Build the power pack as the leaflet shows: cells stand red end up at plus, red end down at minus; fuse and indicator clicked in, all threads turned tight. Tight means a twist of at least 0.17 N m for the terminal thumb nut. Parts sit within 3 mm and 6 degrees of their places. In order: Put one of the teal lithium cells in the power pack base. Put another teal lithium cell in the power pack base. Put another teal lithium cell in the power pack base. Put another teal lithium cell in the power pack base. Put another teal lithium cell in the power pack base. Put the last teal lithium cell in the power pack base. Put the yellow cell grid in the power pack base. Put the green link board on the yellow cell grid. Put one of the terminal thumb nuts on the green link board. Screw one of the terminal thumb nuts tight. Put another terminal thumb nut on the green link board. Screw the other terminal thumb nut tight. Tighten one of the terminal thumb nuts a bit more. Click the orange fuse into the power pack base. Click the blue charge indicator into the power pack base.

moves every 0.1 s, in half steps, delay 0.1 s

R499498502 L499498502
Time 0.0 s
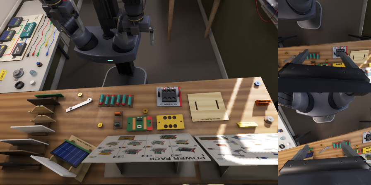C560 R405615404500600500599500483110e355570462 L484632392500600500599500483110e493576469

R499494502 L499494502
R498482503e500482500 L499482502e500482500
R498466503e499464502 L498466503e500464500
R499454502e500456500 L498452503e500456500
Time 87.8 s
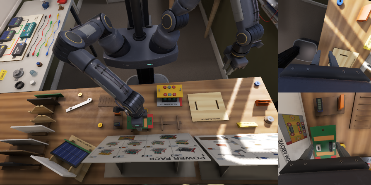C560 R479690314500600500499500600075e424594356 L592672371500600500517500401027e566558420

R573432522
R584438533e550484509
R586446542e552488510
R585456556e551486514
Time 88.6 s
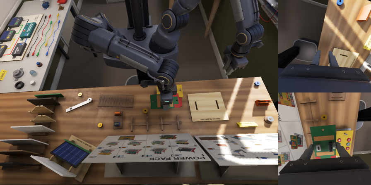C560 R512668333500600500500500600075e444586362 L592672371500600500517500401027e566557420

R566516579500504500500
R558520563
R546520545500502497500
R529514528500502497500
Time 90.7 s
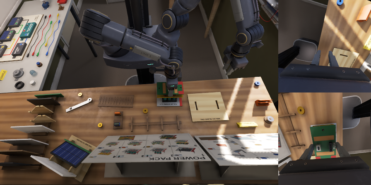C560 R519678353499600500503500600075e451584366 L592672371500600500517500401027e566558420

R497498500
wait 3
R499500502
R499504502
R498508503
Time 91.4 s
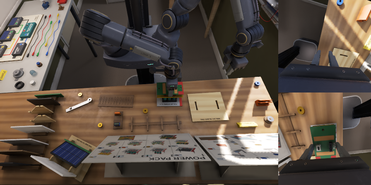C560 R519679353499600500503500600075e451584366 L592672371500600500517500401027e566558420

R498510503
R499510502
R499510502
R498510503
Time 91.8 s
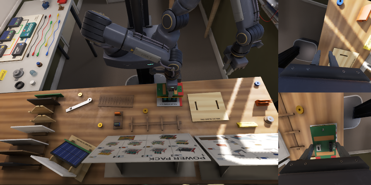C560 R519681353499600500503500600075e452585365 L592672371500600500517500401027e566558420

R498508503
R497508500
R497508500
R499506502
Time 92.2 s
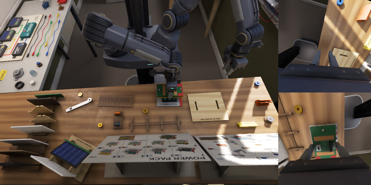C560 R519683353499600500503500600075e452586365 L592672371500600500517500401027e566558420

hold
hold
R499498502
hold
hold
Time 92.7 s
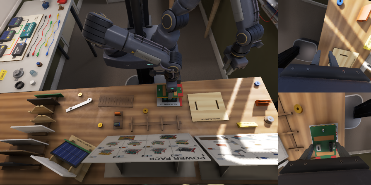C560 R519684353499600500503500600075e452586364 L592672371500600500517500401027e566558420

hold
R496498502500500500513
hold
hold
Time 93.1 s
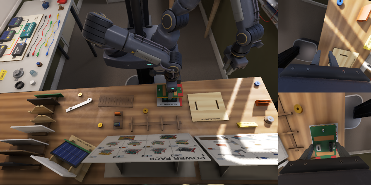C560 R519684353499600500503500600075e452586364 L592672371500600500517500401027e566558420

hold
hold
R499496502
R499490502
R496474502
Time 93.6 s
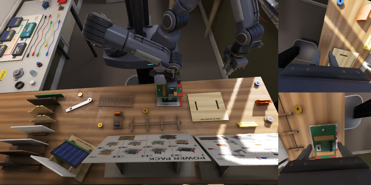C560 R519683353499600500503500600088e452586364 L592672371500600500517500401027e566558420

R492458504498500499460
R474448506498506499460
R452446505500512500460
R427458507500522500500
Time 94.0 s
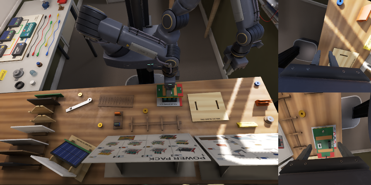C560 R515674354499600499506501600088e448581367 L592672371500600500517500401027e566558420

R404472510500536500500
R390486510500546500462
R381496508501552498500
R379502507503554500500e418468540
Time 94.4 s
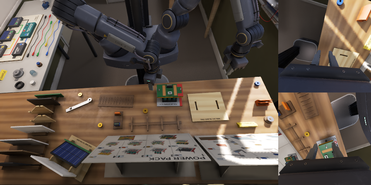C560 R494669355500600499535501594048e432571374 L592672371500600500517500401027e566558420

R381506506502554501500e425474543
R381510506499554502500e434476548
R379510507500552500500
R379510507500550500500
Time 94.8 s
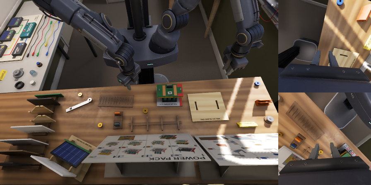C560 R471671356500600500566500575037e415564384 L592672371500600500517500401027e566558420

R378512506500552500500
R379512507500552500500
R382512507502552501500
R383514510502550501500
